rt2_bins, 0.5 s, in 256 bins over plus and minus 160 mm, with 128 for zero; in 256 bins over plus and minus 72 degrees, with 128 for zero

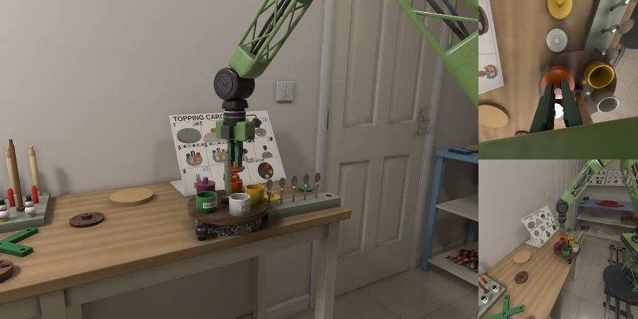R 796 87 133, -1 0 -100, -100 -6 1, 13. Base. Camera 168 758 376, 66 -72 -23, -74 -67 0

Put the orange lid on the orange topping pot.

0 127 133 115 128 128 128 255 128 128 128
